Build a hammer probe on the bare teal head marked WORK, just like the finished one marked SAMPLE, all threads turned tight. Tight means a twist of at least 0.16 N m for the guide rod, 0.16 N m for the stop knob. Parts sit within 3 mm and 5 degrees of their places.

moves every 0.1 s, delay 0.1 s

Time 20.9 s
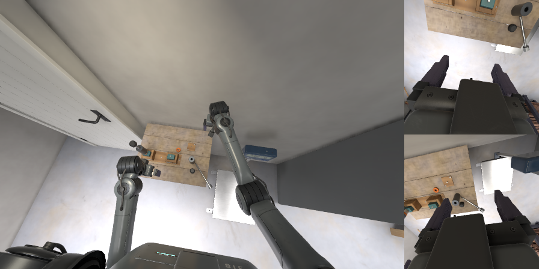C569 R516695330500600500599500485094e542637243 L432695270500600500599500485094e434647180

hold
B501496496
B504484487
B507469476
B510457466
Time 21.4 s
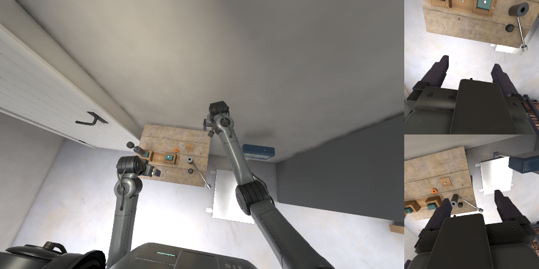C569 R517694331500600500599500484094e540636244 L432694272500600500599500484094e432645181

B511449460
B512445457
B512447458
B510454463
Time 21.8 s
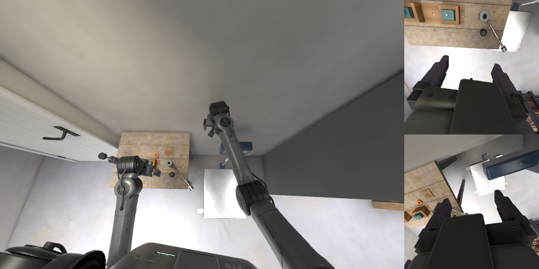C568 R520693333500600500599500483094e539634246 L434693275500600500599500483094e431644183

B507465471
B505479482
hold
hold
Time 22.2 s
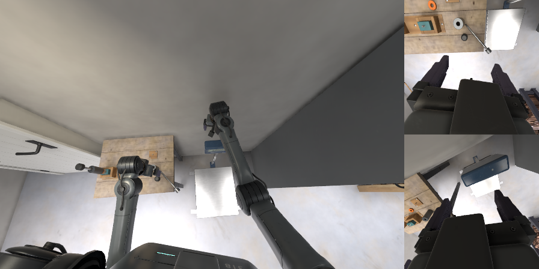C569 R518692332500600500599500486094e542634245 L433692272500600500599500486094e434643182

hold
hold
hold
hold
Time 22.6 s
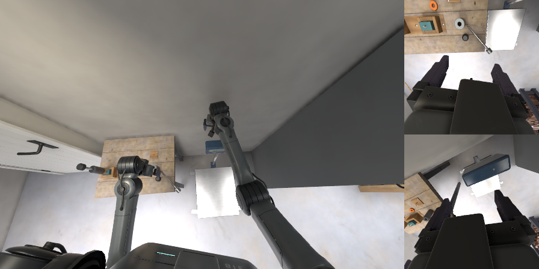C570 R518695330500600500599500486094e543637243 L433695270500600500599500486094e435646180

hold
R500503500 L500503500
R500509500e500509500 L500509500e500509500
R500516500e500518500 L500516500e500518500
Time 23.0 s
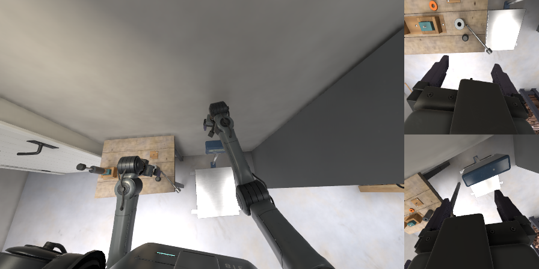C570 R517696330500600500599500486094e543636243 L433696270500600500599500486094e435646180

R500522499e500522500 L500521499e500522500
R500525500e500521500 L500525500e500521500
R500525500e500520500 L500525500e500520500
R500521500e500519500 L500521500e500520500
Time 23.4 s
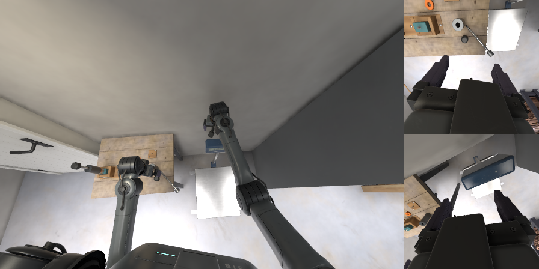C569 R519697332500600500599500486094e544636245 L434697272500600500599500486094e436646181

R500519500e500520500 L500519500e500520500
R500519500e500520500 L500519500e500520500
R500519500e500520500 L500519500e500520500
R500520500e500520500 L500520500e500520500
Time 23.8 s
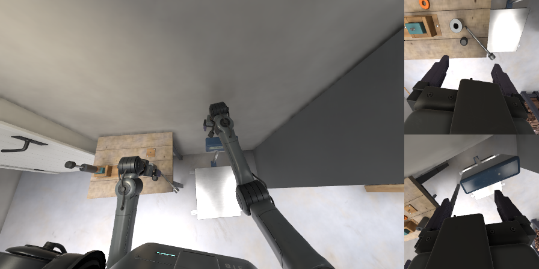C569 R521697331500600500599500485094e545636244 L435697272500600500599500485094e437645182

R500519500e500520500 L500519500e500520500
R500515500e500520500 L500515500e500520500
R500507500e500514500 L500507500e500514500
hold
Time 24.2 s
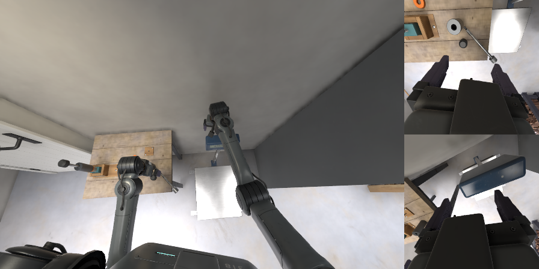C568 R514693331500600500599500486094e539633244 L429693271500600500599500486094e432643180

hold
R500501500
hold
L500501500500500500460
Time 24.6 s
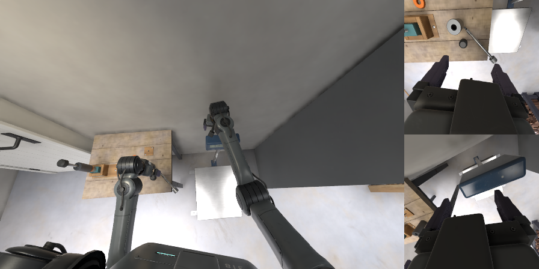C568 R514692331500600500599500486094e539633244 L429692271500600500599500486094e432643180

L505509498498494501460
L511521494495485502460
L518532491492476504500
L525541489489470507460
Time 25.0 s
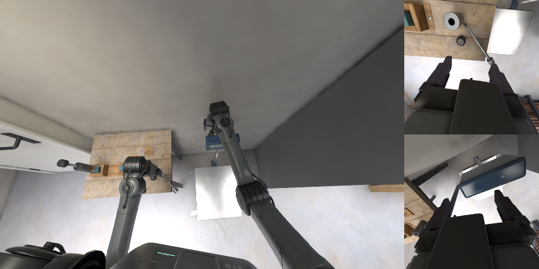C568 R514692331500600500599500486094e539633244 L432698269498600494600502502074e427643181

L529545488486466510465
L530545487483465513500
L529539487480467511500
L528531487477468506500
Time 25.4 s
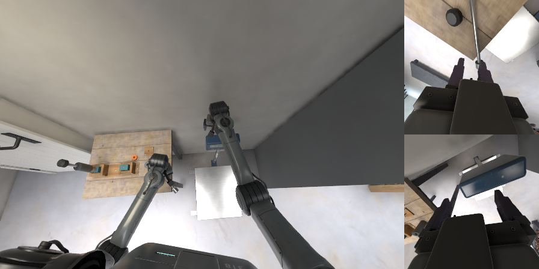C568 R514692331500600500599500486094e539633244 L445718263490594468585525547032e421647195

L525521487478474501500
L519513490483482498500
L510506494490490498500
L504502498
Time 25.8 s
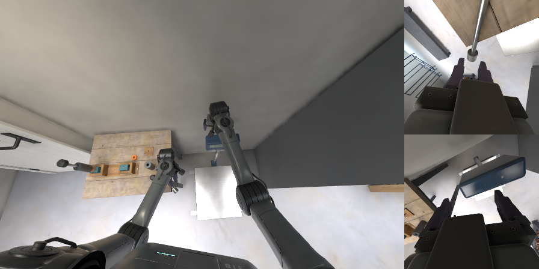C568 R514692331500600500599500486094e539633244 L454726259505580441565543563032e436649208

hold
L500500500500500500500
L499500500
L497508497
L495519494
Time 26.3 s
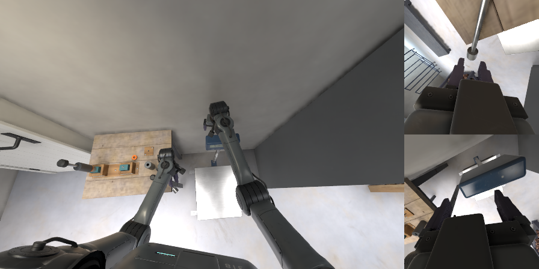C568 R514692331500600500599500486094e539633244 L455726259506579440564543564032e438649210

L494523492
L494521493
L494517495501500500500
L496513496
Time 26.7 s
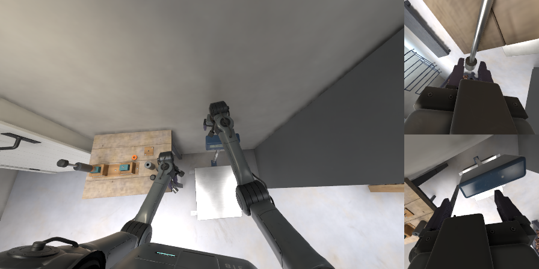C568 R514692331500600500599500486094e539633244 L453735255506579439564544564032e439649210

L498507497
hold
hold
L500500500500500500468
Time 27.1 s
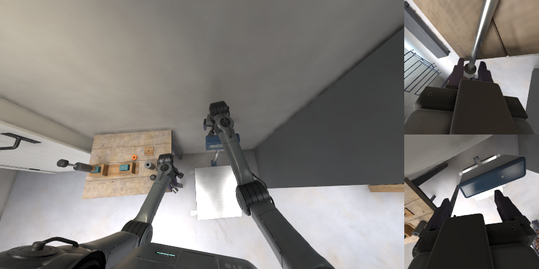C568 R514692331500600500599500486094e539633244 L451738254506580440564543564032e439649211

hold
hold
hold
hold
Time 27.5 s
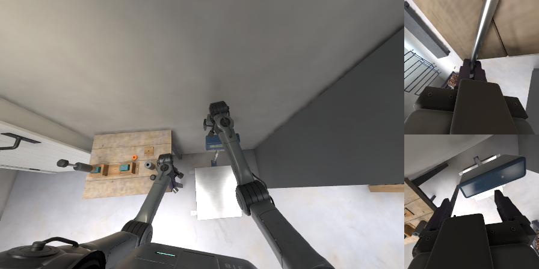C568 R514692331500600500599500486094e539633244 L451738254506580440564543564012e439649210

hold
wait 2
L501490502
L502478504501501500500
L499471507504503501500
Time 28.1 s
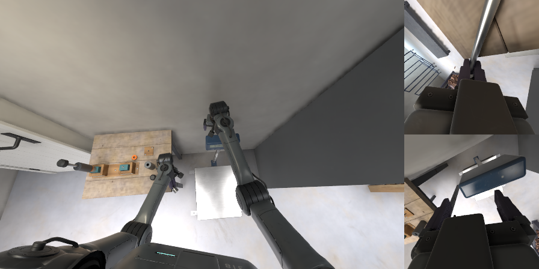C568 R514692331500600500599500486094e539633244 L452735255506580440564543564011e439649210

L494469511509506504500
L483468518518513509500
L472469523526519512500
L460472523530519512500
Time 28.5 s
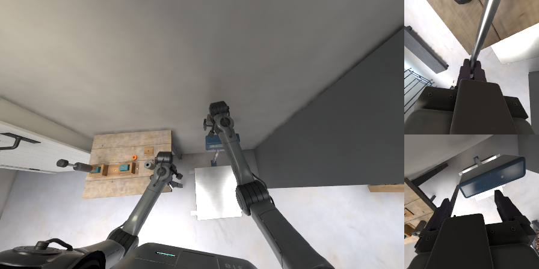C568 R514692331500600500599500486094e539633244 L447722261490591459570536562011e428649203

L452474523531517510500
L446476522531514508500
L442478520530512506500
L442479518529511505500
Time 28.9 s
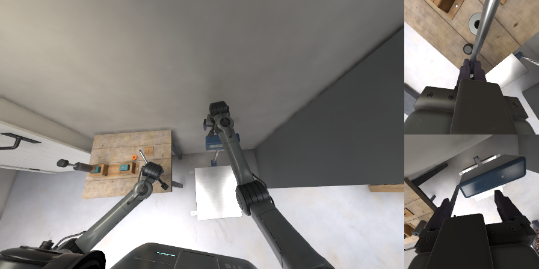C568 R514692331500600500599500486094e539633244 L425711271471595509580519557011e393638198

L443481517529509504500e435443510
L441483518530509505500e450448513
L440484516530510508500e468460509
L441489514530509511500e487480500
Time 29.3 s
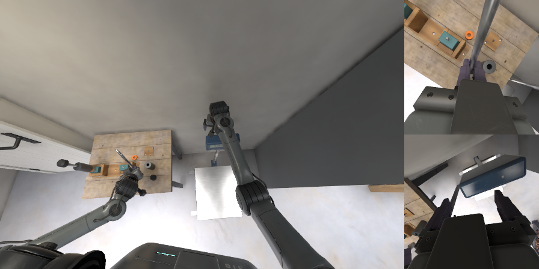C568 R514692331500600500599500486094e539633244 L400703278470579553588501548011e365615200

L447496511529508512500
L462504506522506510500
L477510502513503507500
L489508502506501504500
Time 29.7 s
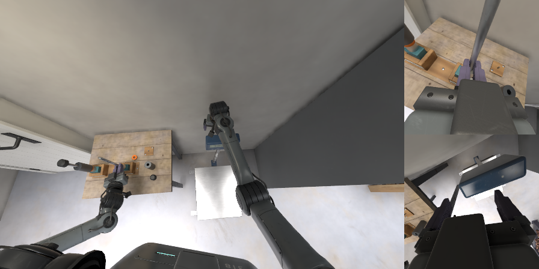C568 R514692331500600500599500486094e539633244 L381703281468550580593499537011e362611198

hold
hold
L498500500
hold
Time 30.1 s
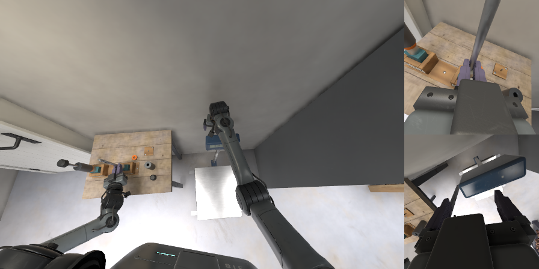C568 R514692331500600500599500486094e539633244 L379704281468547582593500537011e364614197

L499502500
L499504500501500501500
L499505500
L500505500
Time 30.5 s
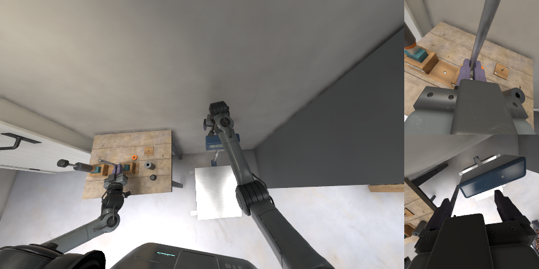C568 R514692331500600500599500486094e539633244 L379706281467547582593500537011e365615197

L500504501
L500505500
L500500500
hold
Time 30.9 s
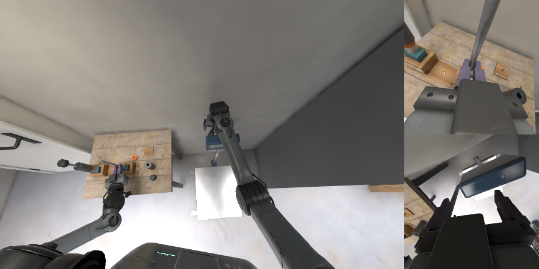C568 R514692331500600500599500486094e539633244 L379707281467546583593500537011e367616196

L499499501
hold
hold
hold
hold
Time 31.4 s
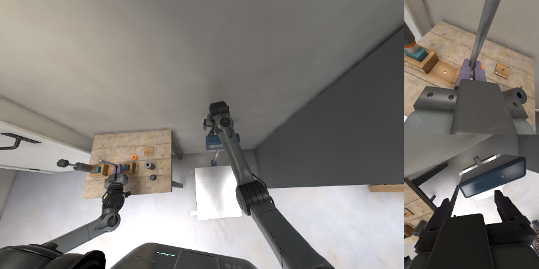C568 R514692331500600500599500486094e539633244 L379706281467547582593500537011e366616196

L500498500
L501497499
hold
L500500500
L499503500
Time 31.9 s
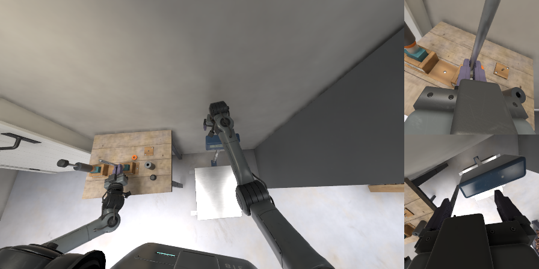C568 R514692331500600500599500486094e539633244 L379706281467547582593500537011e366615196

L500504500
L500505500
L500500500
hold
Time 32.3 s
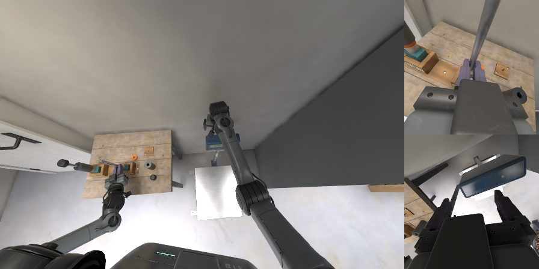C568 R514692331500600500599500486094e539633244 L379707281467545583593500537011e367616196

hold
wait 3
L500499501
L500498501
L500497502
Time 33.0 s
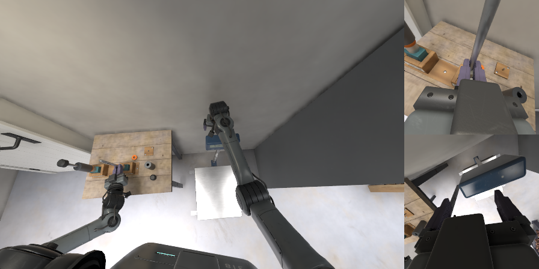C568 R514692331500600500599500486094e539633244 L379707281467547582593501537011e366616196

hold
L499500500
L499503500
L500504500
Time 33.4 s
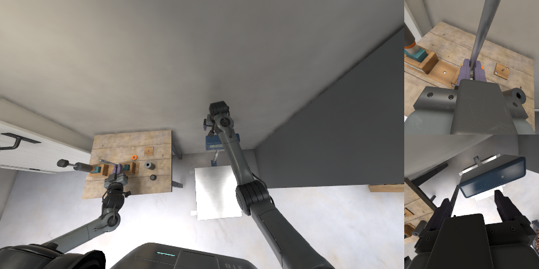C568 R514692331500600500599500486094e539633244 L379706282467547582593500537011e366615196

L500499500
hold
hold
hold
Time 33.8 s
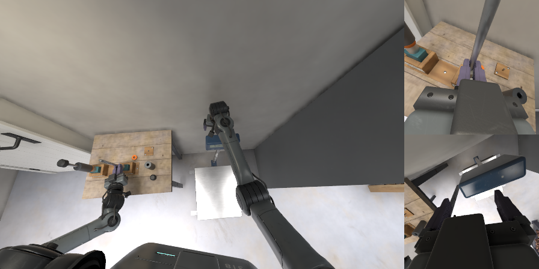C568 R514692331500600500599500486094e539633244 L379707282467547582593500537011e366616196

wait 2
L500500500
L501499500
L501497499
hold
L500499500
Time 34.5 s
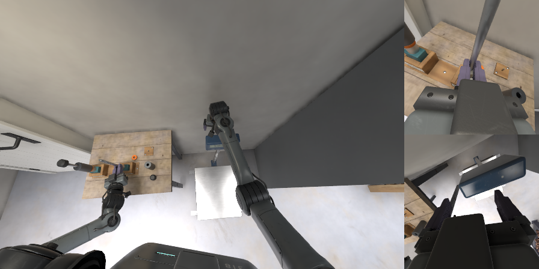C568 R514692331500600500599500486094e539633244 L379706281467547582593500537011e366616196

L500501500
L500504500
L500505500
L500500500
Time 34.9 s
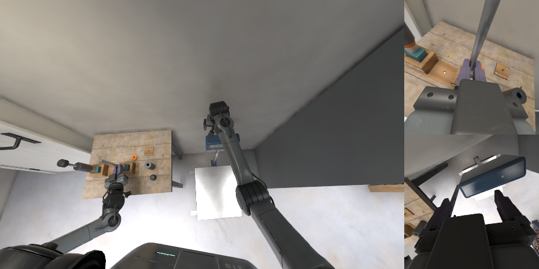C568 R514692331500600500599500486094e539633244 L379707282467546583593500537011e366616196

hold
hold
hold
hold
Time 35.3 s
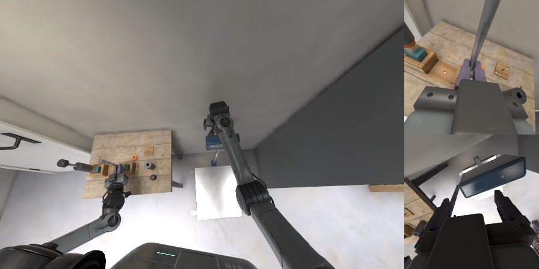C568 R514692331500600500599500486094e539633244 L379707281467546582593500537011e366616196

hold
L500499500
L501498500
L501497500
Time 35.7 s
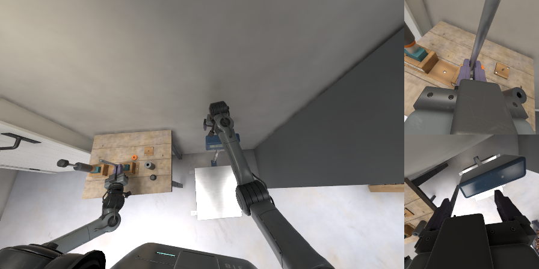C568 R514692331500600500599500486094e539633244 L379706281467547582593501537011e366616196

hold
hold
L500502500
L500504500
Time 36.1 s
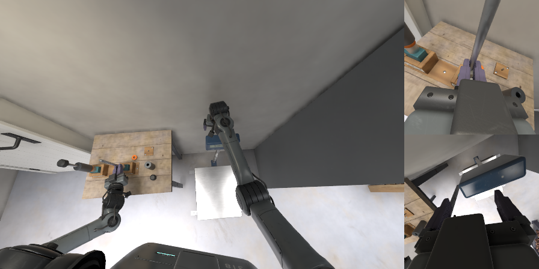C568 R514692331500600500599500486094e539633244 L379706281467547582593501537011e366616196

L500505500
L500500500
hold
hold
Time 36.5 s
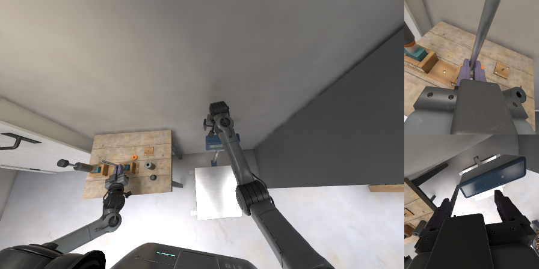C568 R514692331500600500599500486094e539633244 L379707281467546582593500537011e367616196

L500500500
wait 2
L500499500
L500498499
L500497499
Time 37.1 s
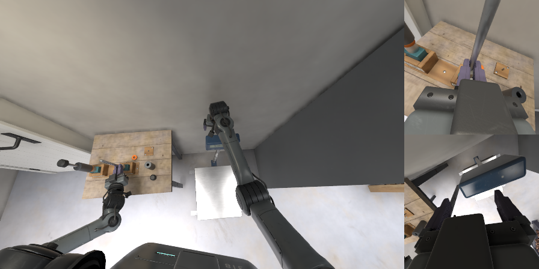C568 R514692331500600500599500486094e539633244 L379707281467547582593500537011e366616196

L500498499
L500500500
L500503500
L500504500
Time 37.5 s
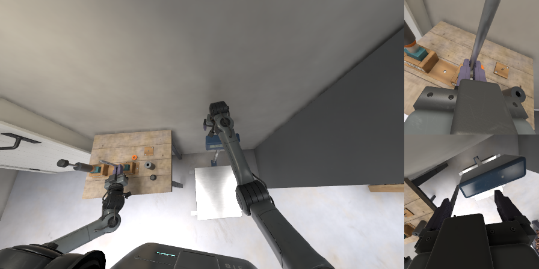C568 R514692331500600500599500486094e539633244 L379706281467547582593501537011e366616196

L500505500
L500500500
hold
hold
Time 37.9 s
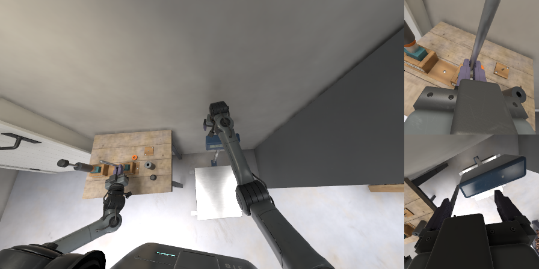C568 R514692331500600500599500486094e539633244 L380707281467546583593500537011e367616195

hold
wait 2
L499498502
L498498503
hold
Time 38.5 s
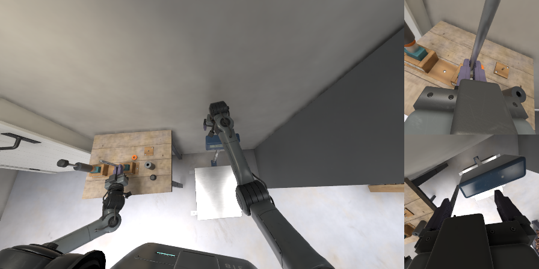C568 R514692331500600500599500486094e539633244 L379706281467547582593501537011e366616196

hold
hold
hold
L500501501
L500502500
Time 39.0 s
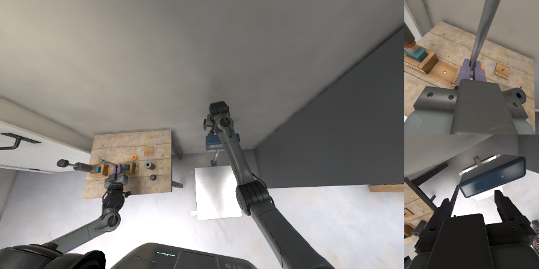C568 R514692331500600500599500486094e539633244 L379706282467547582593500537011e366616196

L500502500
L500502500
L500502500
L500502500
